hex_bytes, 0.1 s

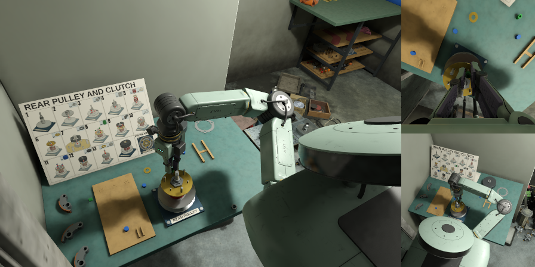R -49 704 541, 0 100 0, 57 0 82, 10. Base. Camera 1699, 5 71 71, 100 -7 0

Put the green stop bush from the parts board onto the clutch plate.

800800813800800800FFF800800800
